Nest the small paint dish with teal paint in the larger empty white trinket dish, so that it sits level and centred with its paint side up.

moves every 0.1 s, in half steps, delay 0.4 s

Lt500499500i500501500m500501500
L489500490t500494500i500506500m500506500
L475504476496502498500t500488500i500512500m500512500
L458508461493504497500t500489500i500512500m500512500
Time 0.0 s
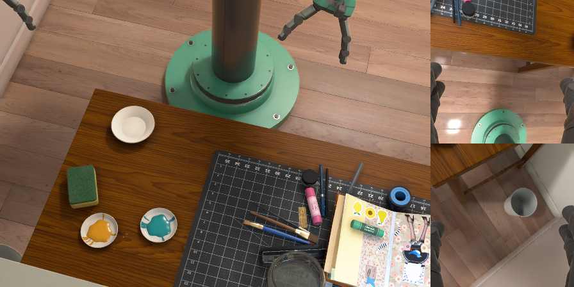C561 R381792480512587451431472434126t500425646i512574647m488574647e401697559 L559790472468584456405476522126t500575645i512426647m488426647e596688547

L443510449492506495500t500499500i500501500m500501500
L432512439491506497500t500496501i500502501m500502501
L425516432488506496500t500500499i500502500m500502500
L423518429488506496500t500498499
L420516428488508496500t500501500i500499500m500499500
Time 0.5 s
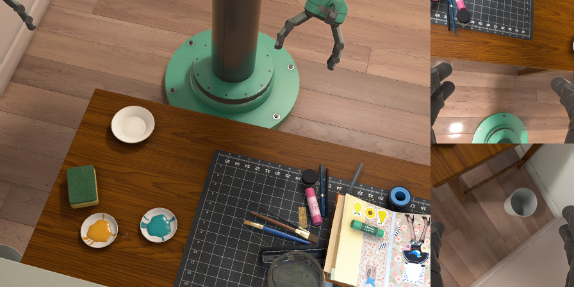C561 R381792480511587451431472434126t500425646i512574647m488574647e401697559 L552791465469584455406478525109t500564646i512438647m488438647e590689540

L422518427488508496500t500495501i500502500m500502500
L423520429488506496500t500498500i500501499m500501499
L424520428488506496500t500498500i500501500m500501500
L423522429488506496500t500495500i500504500m500504500
L423524429488506496500t500501500i500499500m500499500
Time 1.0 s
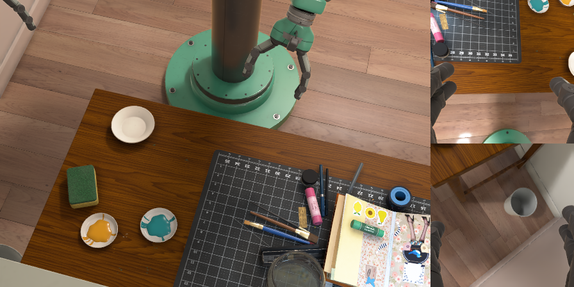C561 R381792480511587451431472434126t500425646i512574647m488574647e401697559 L532795447469581450407485533107t500563646i512439647m488439647e572694523

L424526428488506496500
L426526426488508496500
L427532428488508496500
L426532426486506497500
L427538428486506497500
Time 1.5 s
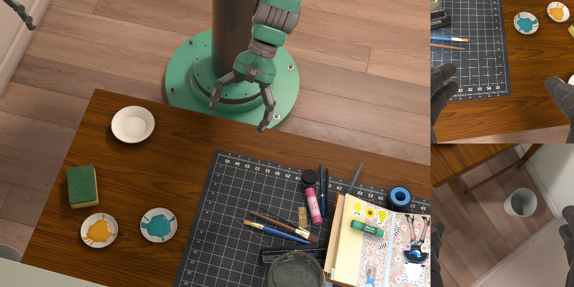C561 R381792480511587451431472434126t500425646i512574647m488574647e401697559 L514800430469578445408491538101t500559646i512441647m488441647e557701511

L427536428485506495500
L431544430487506494500
L434546431488506496500
L439558435488506496500
L444558439488508496500
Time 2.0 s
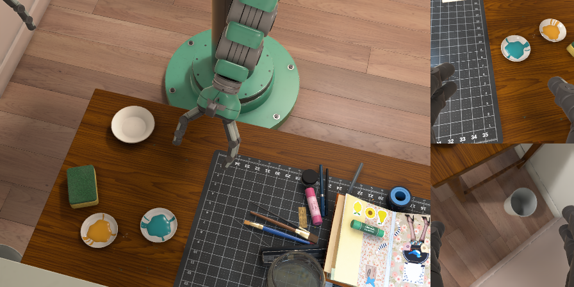C561 R381792480511587451431472434126t500425646i512574647m488574647e401697559 L493809410469573439411500545104t500561646i512440647m488440647e535716495

L453562447489506498500
L467558457492504498500
L478554469494502499500
L488542477
L494530487
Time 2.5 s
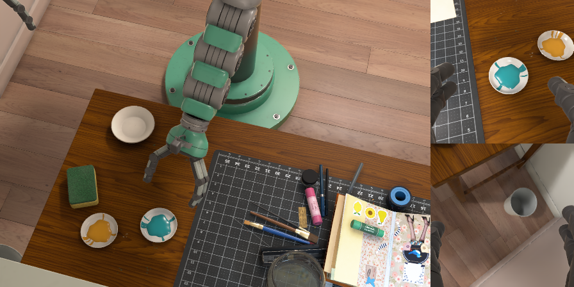C561 R381792480511587451431472434126t500425646i512574647m488574647e401697559 L478821395468569435414507550105t500561646i512440647m488440647e523731486

L497518495
hold
hold
hold
L502502499t500499500
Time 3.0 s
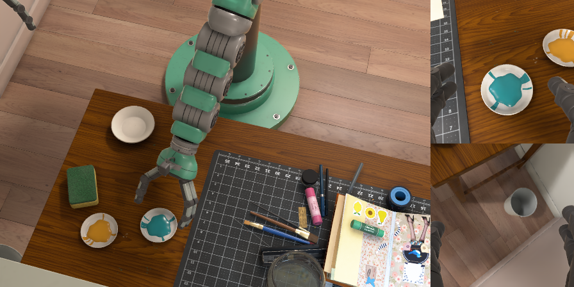C561 R381792480512587451431472434126t500425646i512574647m488574647e401697559 L473831389467567434415509551105t500561646i512440647m488440647e518745480

L498512497t500495500i500504500m500504500
L494522494
L494528494i500504500m500504500
L496528493i500503500m500503500
L493526493t500499500
L493526493i500502500m500502500
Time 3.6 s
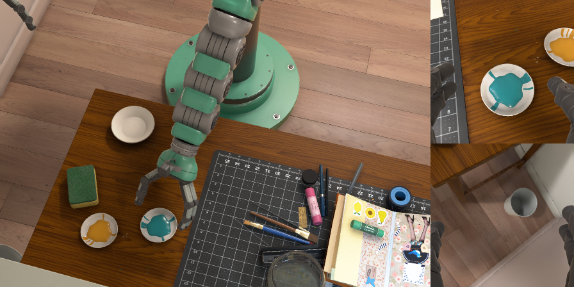C561 R381792480512587451431472434126t500425646i512574647m488574647e401697559 L473834388467567434414509551100t500559646i512442647m488442647e517748479

L494526494t500500499
L495526496t500499500
L496522498t500495500i500504500m500504500
L499516498t500499500i500501500m500501500
L500508500i500499500m500499500
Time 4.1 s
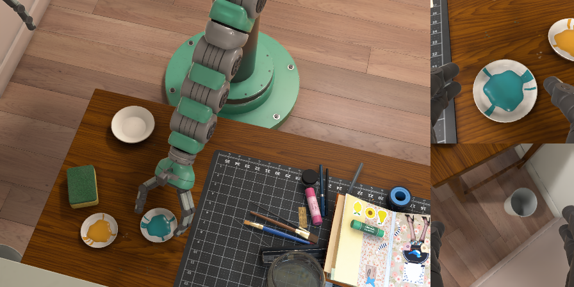C561 R381792480512587451431472434126t500425646i512574647m488574647e401697559 L472840387467567434414509551094t500556646i512445647m488445647e516753477

Lt500502500
Li500499500m500499500
hold
L500502500t500497500i500502500m500502500
L499504498t500494500i500504500m500504500
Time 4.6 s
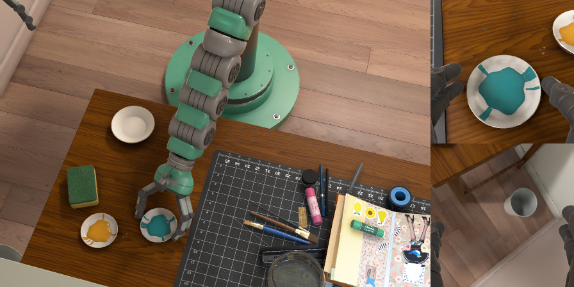C561 R381792480512587451431472434126t500425646i512574647m488574647e401697559 L471845386467567434414509551091t500554646i512447647m488447647e515757476

L499504498t500495500i500504500m500504500
Li500505500m500505500
L502502499i500505500m500505500
Lt500498500
Lt500497500
Lt500499500m500501500
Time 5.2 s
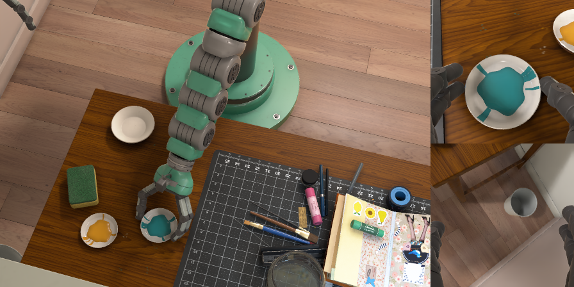C561 R381792480512587451431472434126t500425646i512574647m488574647e401697559 L471845386467567434414509551084t500551646i512449647m488449647e515758476

Lt500496500i500503500m500504500
L500498500t500493500i500506500m500507500
L499488503t500492500i500506500
L497474509t500490500i500507500m500510500
L492462529499504498500
L486458552499506498500t500493500i500502500m500509500
L478458576500508500500t500496500i500499500m500508500
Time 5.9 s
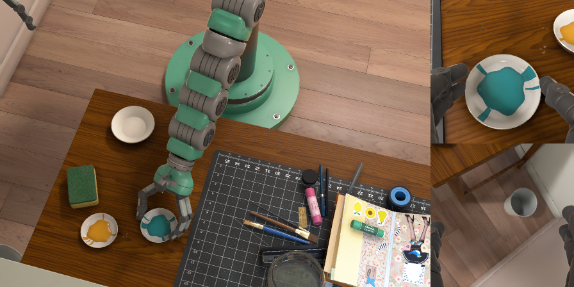C561 R381792480512587451431472434126t500425646i512574647m488574647e401697559 L471845386467567434414509551078t500549646i512456647m488453647e515758476

L476466595500512500500t500497500i500497500m500507500
L471476605500514500500t500498500m500506500
L470480608502514499500t500498500i500497500m500505500
L471492609503514498500t500499500
L470490608503514501500i500498500m500504500
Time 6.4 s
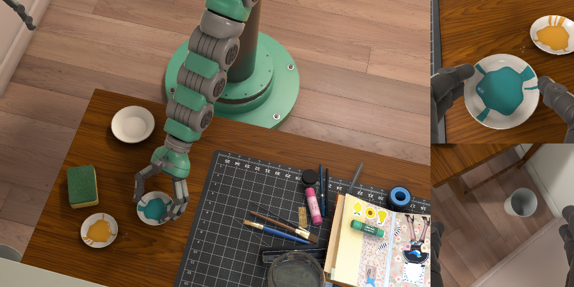C561 R381792480512587451431472434126t500425646i512574647m488574647e401697559 L468836398465567435417509555074t500548646i512461647m488452647e514744485

L471500610503514501500
L470502608500514500500
L472506597500512500500i500499500
L477512586502510499500
L480510568502508499500
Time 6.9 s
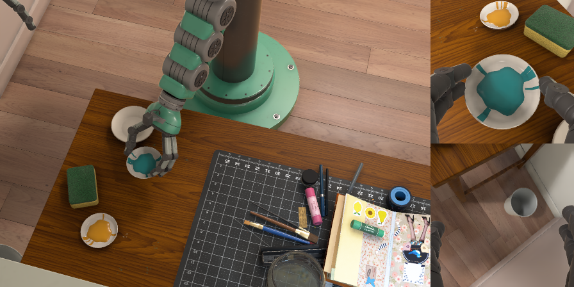C561 R381792480512587451431472434126t500425646i512574647m488574647e401697559 L460833426457567439424509564077t500549646i512458647m488452647e510734500

L487514554t500497500i500501500m500505500
L490512535t500496500
L493510522
L495506510
Lt500497500
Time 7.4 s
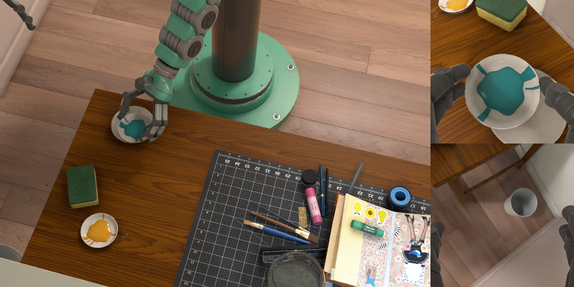C561 R381792480512587451431472434126t500425646i512574647m488574647e401697559 L454835448452567443430510571077t500549646i512457647m488452647e504732512

L500500500
hold
L500500500t500498500i500499500m500504500
L496506501
L492510503
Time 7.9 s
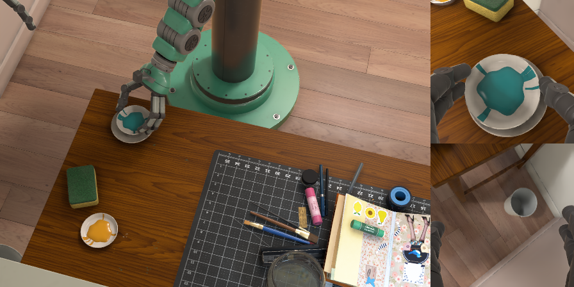C561 R381792480512587451431472434126t500425646i512574647m488574647e401697559 L453837452452567444430510571077t500549646i512458647m488453647e503733514

L492512503
L497508502t500497500m500505500
L500504500i500501500
hold
hold
L500504500t500498500m500502500
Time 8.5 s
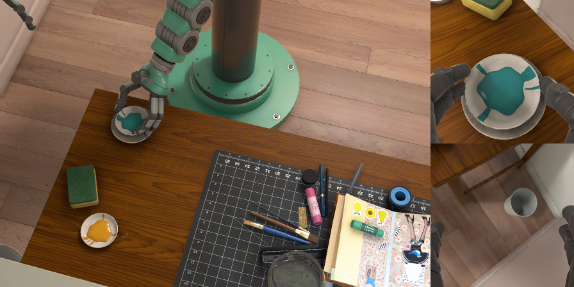C561 R381792480512587451431472434126t500425646i512574647m488574647e401697559 L452839452452567444430510571077t500549646i512457647m488453647e501735514

L500508500t500501500i500499500m500500501
Li500498500m500499500
Lt500502500i500497500m500498500
L500498500t500502500i500497500m500498500
L500492500t500503500i500496500m500497500
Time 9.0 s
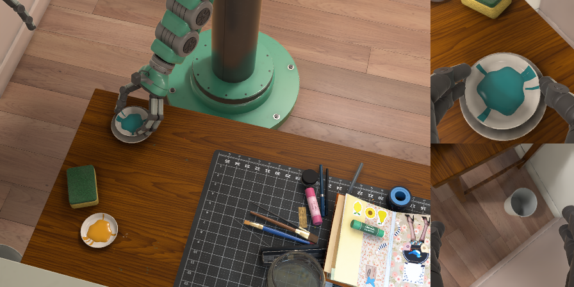C561 R381792480512587451431472434126t500425646i512574647m488574647e401697559 L452839452452567444430510571077t500549645i512458647m488452647e501735514

L501476502t500508500i500488500m500492500
L502458503t500512500i500484500m500487500
L507436507t500515500i500481500m500483500
L511422514t500514500i500486500m500487500e528436532
L518424520t500511500i500486499m500489499e530436535
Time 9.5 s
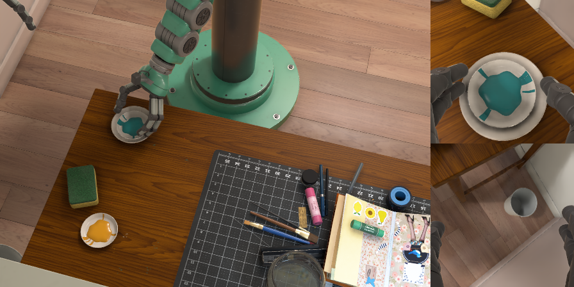C561 R381792480512587451431472434126t500425646i512574647m488574647e401697559 L452839452452567444430510571084t500553646i512454647m488449647e501735514

L521432525m500493499e533442536
L522452524t500503500m500496500e529456529
L516466518i500499500e521468522
L508480509t500501500e512484511
Le505494504
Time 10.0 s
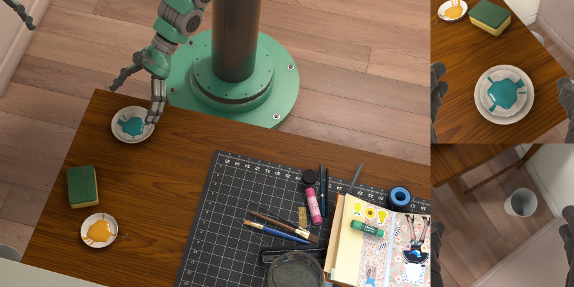C561 R381792480512587451431472434126t500425646i512574647m488574647e401697559 L455820457452567443430510571126t500574646i512427646m488427646e508719522

hold
hold
hold
hold
hold
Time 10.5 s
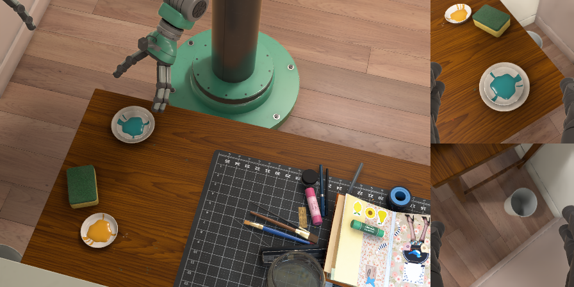C561 R381792480512587451431472434126t500425646i512574647m488574647e401697559 L458815459452567444430510571126t500575646i512426646m488426647e511715525

hold
hold
hold
hold
hold
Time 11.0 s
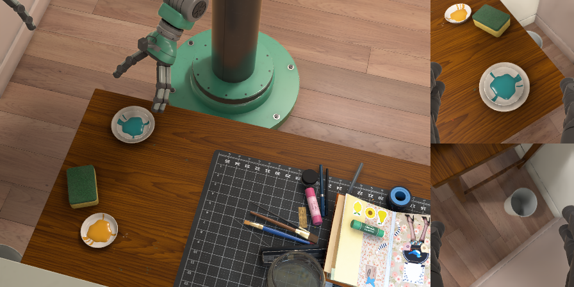C561 R381792480512587451431472434126t500425646i512574647m488574647e401697559 L458815459452567444430510571126t500575646i512426646m488426647e511715525

hold
hold
hold
hold
hold
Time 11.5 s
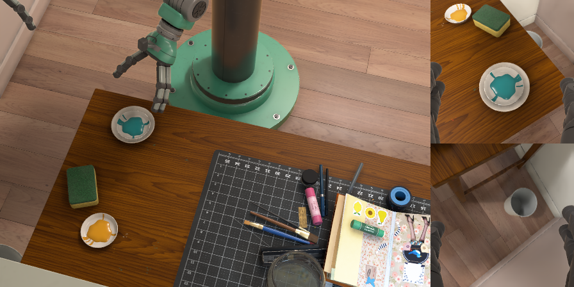C561 R381792480512587451431472434126t500425646i512574647m488574647e401697559 L458815459452567444430510571126t500575646i512426646m488426647e511715525

done
